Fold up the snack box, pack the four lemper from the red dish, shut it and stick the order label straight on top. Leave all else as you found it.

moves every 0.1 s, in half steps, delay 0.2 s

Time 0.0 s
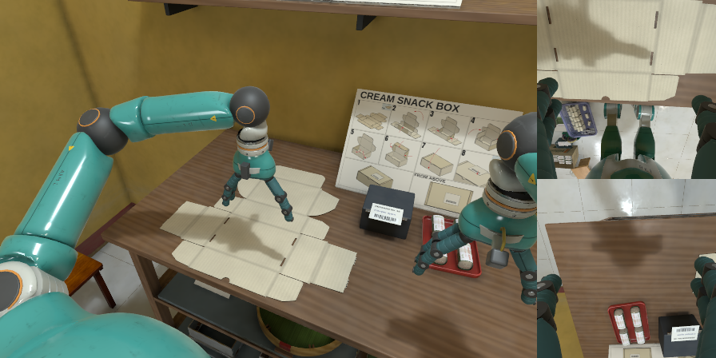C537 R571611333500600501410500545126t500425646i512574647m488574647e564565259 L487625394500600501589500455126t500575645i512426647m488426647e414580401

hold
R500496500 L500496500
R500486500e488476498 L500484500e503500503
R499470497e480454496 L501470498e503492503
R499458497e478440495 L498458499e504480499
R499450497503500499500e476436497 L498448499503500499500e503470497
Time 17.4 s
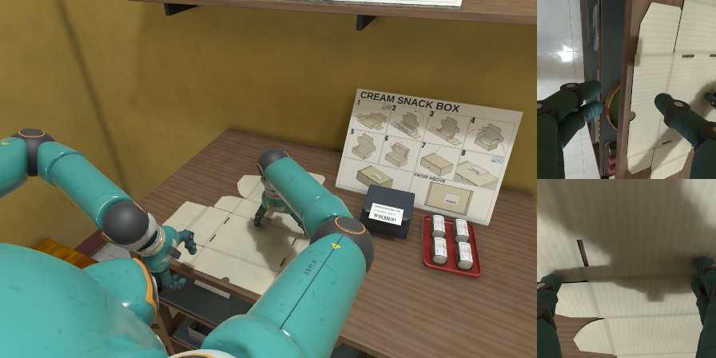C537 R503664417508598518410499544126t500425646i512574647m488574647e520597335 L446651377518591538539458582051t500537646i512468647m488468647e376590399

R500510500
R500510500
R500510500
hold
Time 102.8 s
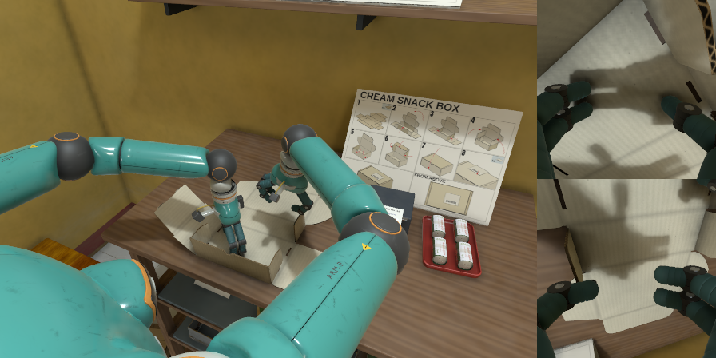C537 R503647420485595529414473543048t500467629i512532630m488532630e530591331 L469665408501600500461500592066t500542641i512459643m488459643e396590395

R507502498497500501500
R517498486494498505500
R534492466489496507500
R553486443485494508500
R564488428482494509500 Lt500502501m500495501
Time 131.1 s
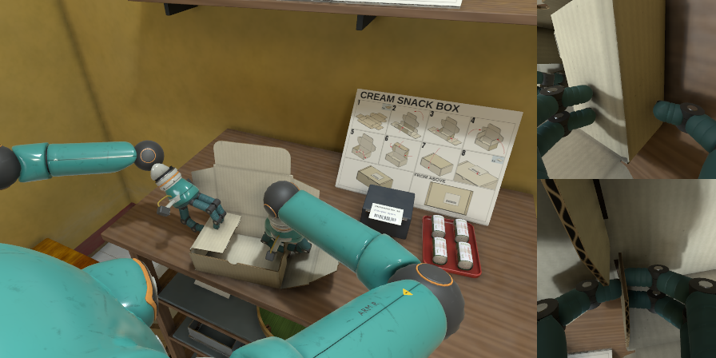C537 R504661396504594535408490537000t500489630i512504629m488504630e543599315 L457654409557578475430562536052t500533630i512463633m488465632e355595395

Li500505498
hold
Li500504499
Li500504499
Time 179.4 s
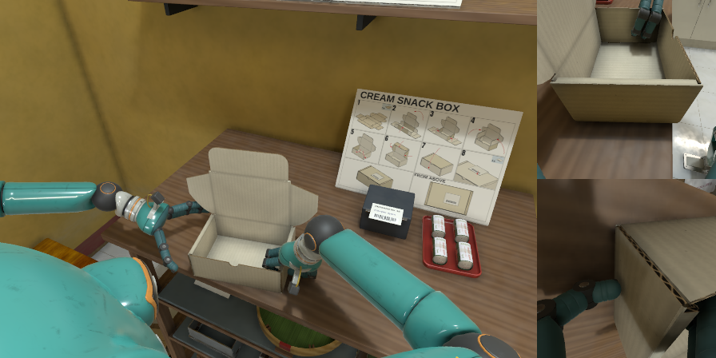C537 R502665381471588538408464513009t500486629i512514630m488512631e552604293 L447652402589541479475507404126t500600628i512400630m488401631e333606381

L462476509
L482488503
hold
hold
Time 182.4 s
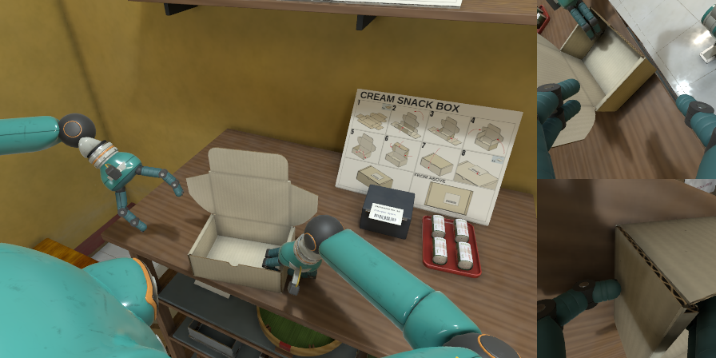C537 R502665381471588538408464513009t500486629i512514630m488512631e552604293 L433626399564573478426552458094t500559646i512448647m488446647e325578384

L569502494523520507500t500496500i500505500m500505500
L573504494523518507500t500496500i500505500m500505500
L575506494523518507500t500496500i500505498m500505500
L575504494523518507500t500495500i500505496m500505498
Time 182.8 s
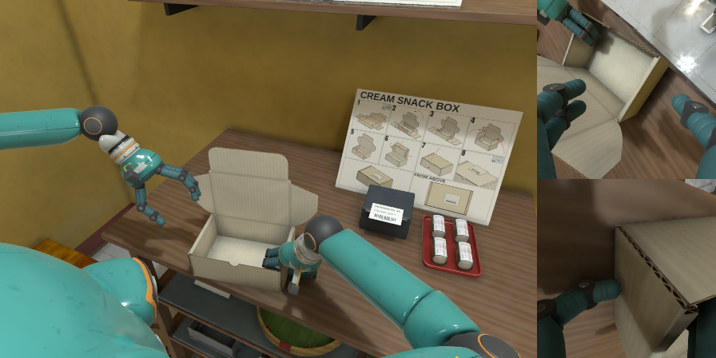C537 R502665381471588538408464513009t500486629i512514630m488512631e552604293 L445626398557580482418554480084t500554646i512453647m488452647e336578391

L573504495521518507500t500495500i500505493m500505496
L573506495522518505500t500495500i500504493m500506493
L573506494524518505500t500496500i500504493m500505493
L575504494523518507500t500496498i500505493m500504493e587488510
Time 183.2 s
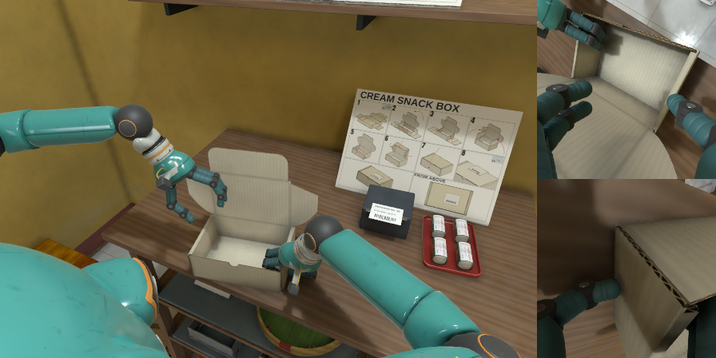C537 R502665381471588538408464513009t500486629i512514630m488512631e552604293 L461627397551585488414551500071t500549646i512461641m488459644e354580398

L575506494521516507500t500496496i500505493m500504493e587486504
L573508494518512503500t500495494i500505495m500504493
L572510491512508502500t500495494i500504497m500504495
L571512493506504500500t500495492i500504499m500505497
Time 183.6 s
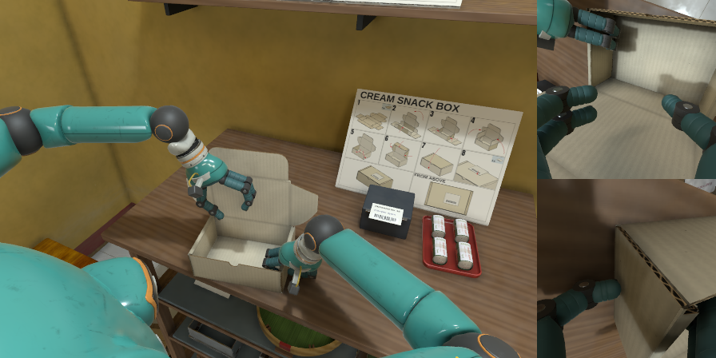C537 R502665381471588538408464513009t500486629i512514630m488512631e552604293 L477628396545589496413545519059t500543643i512467632m488465635e373578400

L571512493503502497500t500495493i500505500m500505499
L572514491t500496493i500505500
L572514491501498496500t500496495i500505500m500505500
L572514491t500496497i500505500m500505500
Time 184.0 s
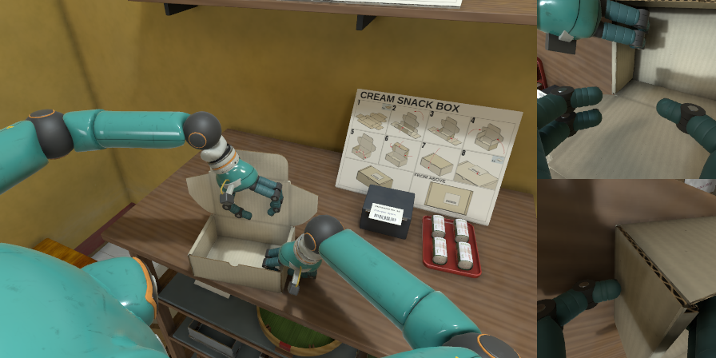C537 R502665381471588538408464513009t500486629i512514630m488512631e552604293 L492631394546589498414545524047t500536634i512472631m488471631e389580398

L568516492t500496499i500505500m500505500
L561520492501500496500t500496500i500505500m500505500
L544528495t500496500i500505500m500505500
L524532497t500494500i500505500m500505500e523512488
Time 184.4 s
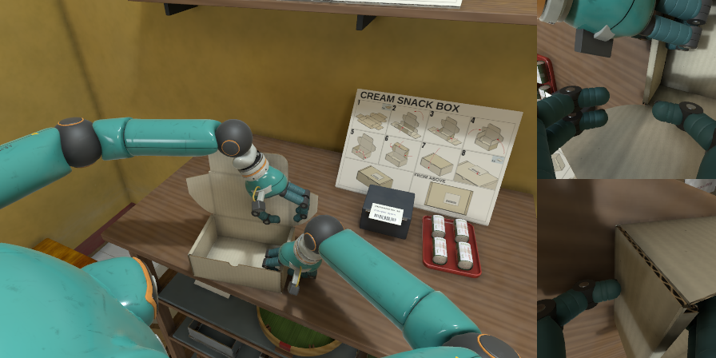C537 R502665381471588538408464513009t500486629i512514630m488512631e552604293 L507634393546589499414545523036t500531630i512478631m488476631e404582394

L511530499t500494500i500505500m500505500
L503520499t500494500i500505500m500505500
L500510500t500495500i500505500m500505500
Lt500495500i500505500m500505500
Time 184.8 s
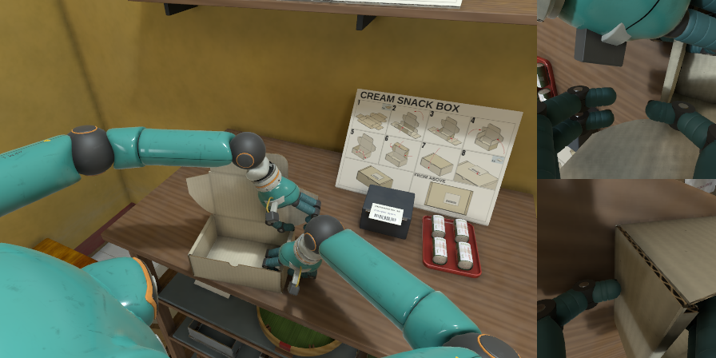C537 R502665381471588538408464513009t500486629i512514630m488512631e552604293 L513640392548588499415546523024t500525630i512484631m488482631e410585391

L500500500t500495500i500505500m500505500
Lt500495499i500505500m500505500
Lt500495499i500505500m500505500
Lt500495500i500505500m500505500
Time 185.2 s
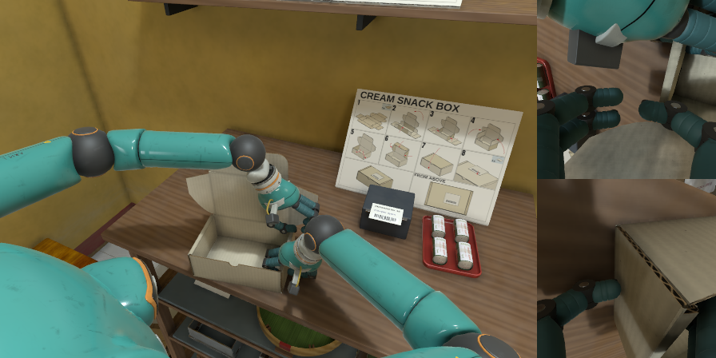C537 R502665381471588538408464513009t500486629i512514630m488512631e552604293 L512641392548588499415547523013t500519630i512490631m488488631e410586391

Lt500495500i500504500m500505500
Lt500495500m500504500
Lt500495500m500503500
L499504497t500495500
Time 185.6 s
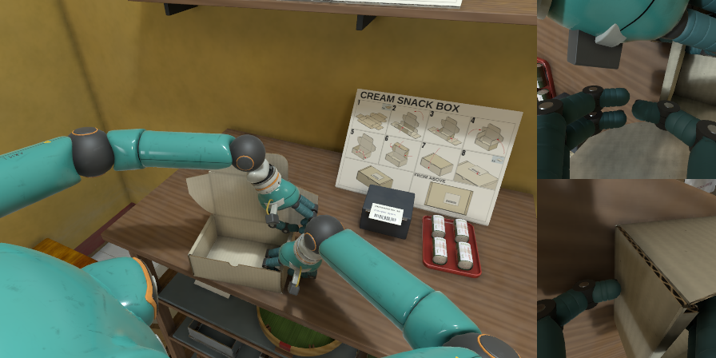C537 R502665381471588538408464513009t500486629i512514630m488512631e552604293 L512641392548588499415547523001t500513630i512495631m488494631e410586391

L497510495t500495500
L494518492500502500500t500499499i500502499m500502499
L493522487501504498500t500495496i500505497m500505497
L493522487501504498500t500491492i500509494m500509494
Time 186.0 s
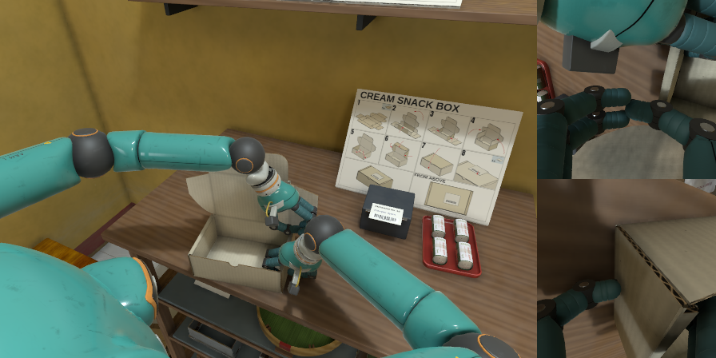C537 R502665381471588538408464513009t500486629i512514630m488512631e552604293 L512642391548588499415547524000t500507630i512496631m488496631e409586391

L495516490t500488491i500510493m500510493
Lt500493495i500506496m500506496
L500502500t500497499i500502499m500502499
Lt500502501i500499501m500498501
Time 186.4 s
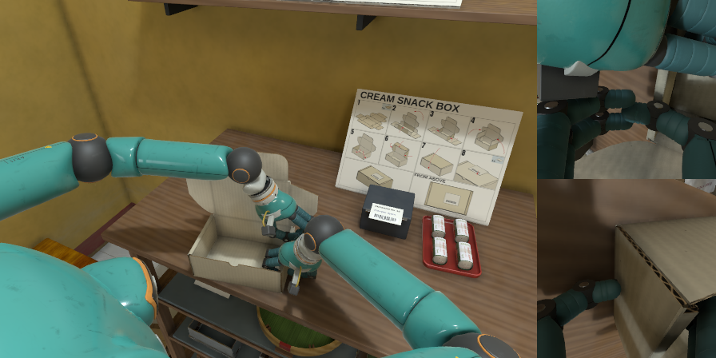C537 R502665381471588538408464513009t500486629i512514630m488512631e552604293 L511646389548587498416547526000t500504626i512499628m488499628e408589391

Lt500503501i500498501m500498501
Lt500502501i500498501
L498504499
L498510499
L497514501
L496518501t500500501i500501500
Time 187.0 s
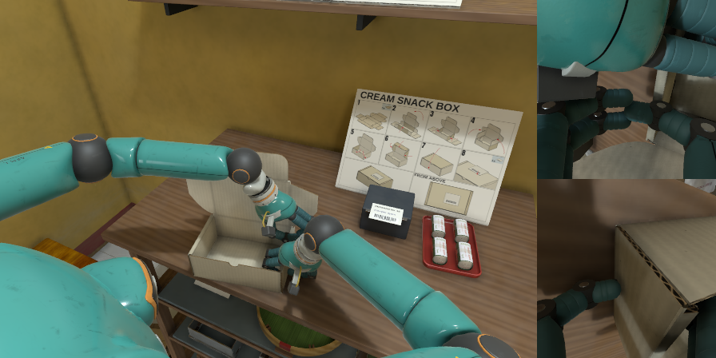C537 R502665381471588538408464513009t500486629i512514630m488512631e552604293 L511647389549587498416547526000t500507628i512497630m488497629e408589391

L495522503
L495526503m500501500
L496530501
L496532501
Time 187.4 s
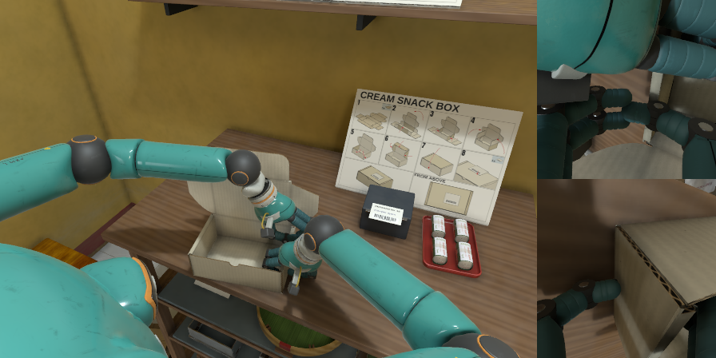C537 R502665381471588538408464513009t500486630i512514630m488512631e552604293 L510648389549587499416547526000t500504627i512496630m488496630e407590391

L496532501i500501500m500501500
L495534503
L496536501
Rm500498499 Lt500502502i500502500m500502500
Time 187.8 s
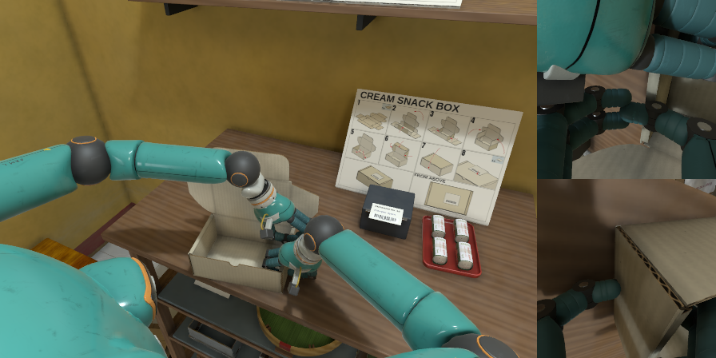C537 R502665381471588538408464513010t500486630i512514630m488512631e552604293 L510648389549587499416547526000t500503626i512496630m488496630e407590391

L496532501t500497498i500507497m500506497
Lt500493495i500511494m500510494
L497532501t500492495i500511494m500511494
Lt500494496
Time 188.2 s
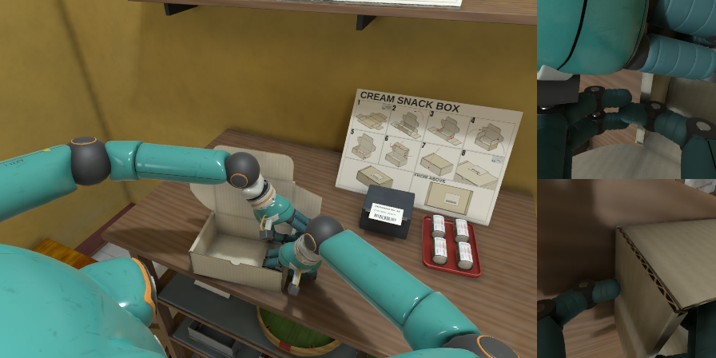C537 R502665381471588538408464513009t500486630i512513630m488512631e552604293 L510649389548588499416547526000t500502625i512497629m488497629e407591391

Lt500496497i500509496m500508496
L496532501t500497497i500508496
hold
L496534501t500496496i500508496
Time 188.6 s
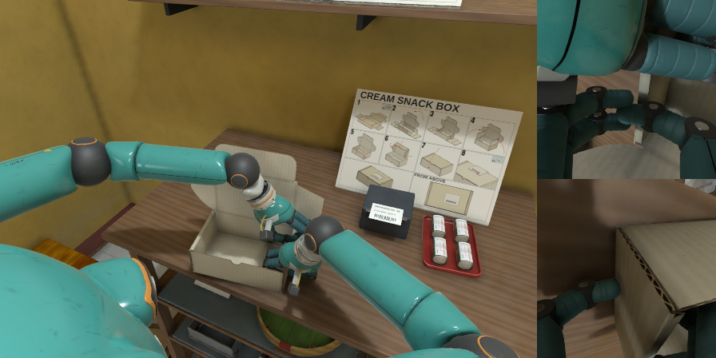C537 R502665381471588538408464513009t500486630i512513630m488511631e552604293 L510649389549587499416547526000t500500624i512498628m488498628e407591391

L496536501
Lt500496497
L496538501t500497497i500507497m500507497
Lm500506497
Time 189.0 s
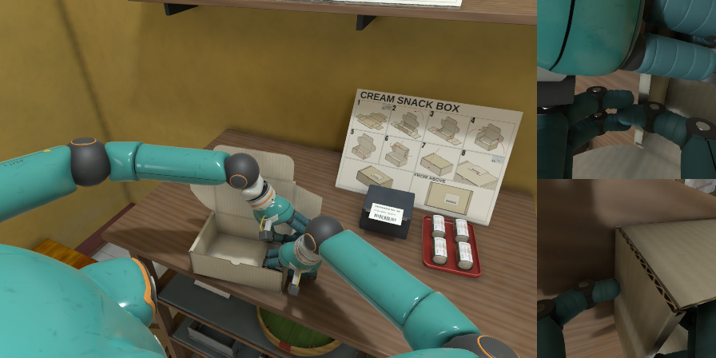C537 R502665381471588538408464513009t500486630i512513630m488511631e552604293 L510650389549587499416547526000t500501623i512498627m488498627e407591391

Li500506497
Lt500497497
Lt500498498m500505498
Lt500498498i500505498
Lt500499498
Lm500504498
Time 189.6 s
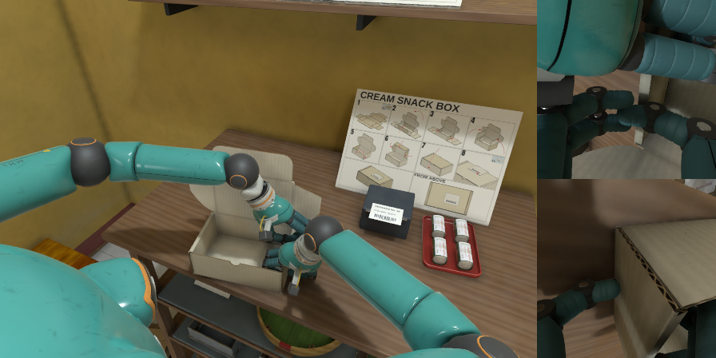C537 R502665381471588538408464513009t500486630i512513630m488512631e552604293 L509650390549587499416547526000t500501622i512498626m488498626e407591391

Rt500501499m500499499 Lt500499498
Rt500500499m500499500 Lt500499498i500504499
Rt500498500i500502500m500502500 Lm500503499
Rt500497500i500503500m500503500 Lt500500499m500503500
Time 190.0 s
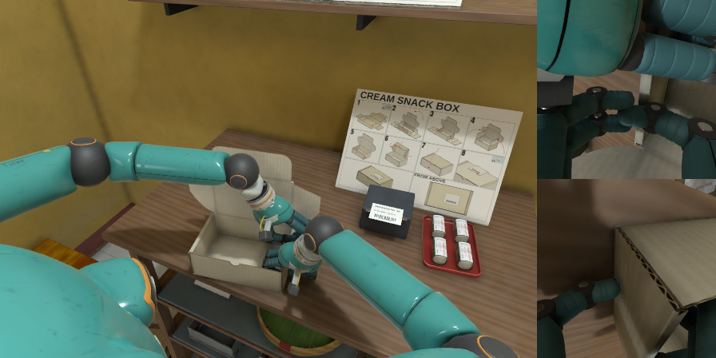C537 R502665381471588538408464513010t500485630i512513630m488512631e552604293 L509650390549587499416547526000t500501622i512498625m488498625e407591391

Rt500496500i500505500m500505500 Li500503500m500502500
Rt500493500i500508500m500509500 Lt500500499
Rt500488500i500513501m500514500 Li500502500
Ri500510501
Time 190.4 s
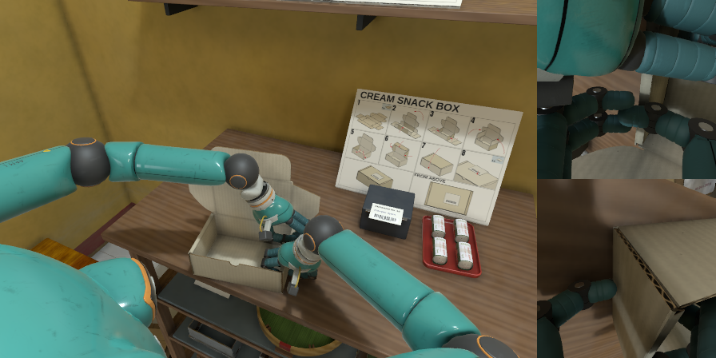C537 R502665381471588538408464513017t500482630i512517630m488515631e552604293 L509650390549587499416547526000t500502621i512498625m488498625e407591391

Lt500500499
Ri500502500
hold
hold
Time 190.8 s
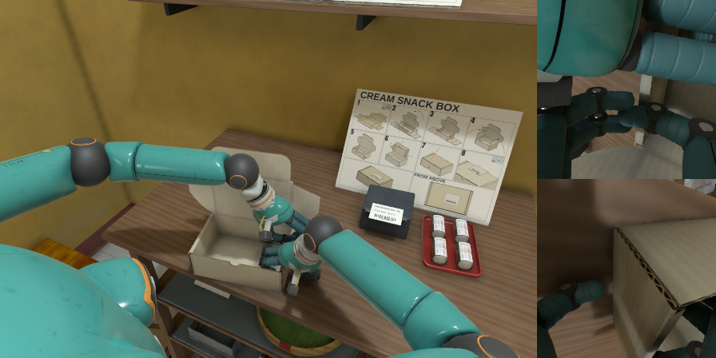C537 R502665381471588538408464513040t500471630i512528631m488528631e552604293 L509650390549587499416547526000t500502621i512498624m488498624e407591391

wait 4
R501502503
hold
R501498503 L498532499
R503492499 L496524501
R502480494 L496508501
R501468490 L494488500
R500452485 L485466502499502502500
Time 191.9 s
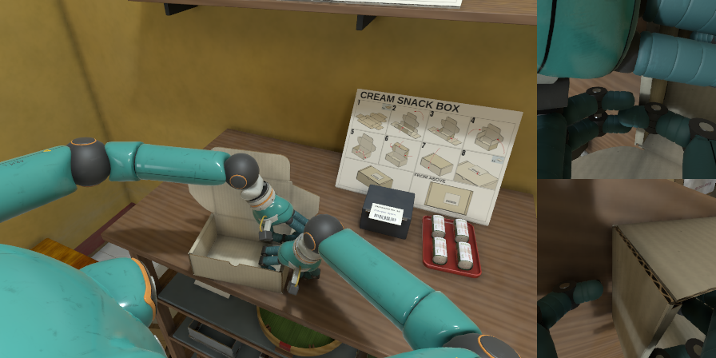C537 R502664381471588538408464513040t500471630i512528631m488528631e552604293 L509650390548588499415547526000t500502621i512498624m488498624e407591391

R503438478 L468448503500502506500t500501499i500499501m500499501
R510432469494502498500 L442452505500502513500t500504502i500496503m500496503
R521428467489504495500 L420460509501502517500t500507504i500494505m500494505
R532426466484508491500 L407464511500502519500t500509505i500492506m500492506
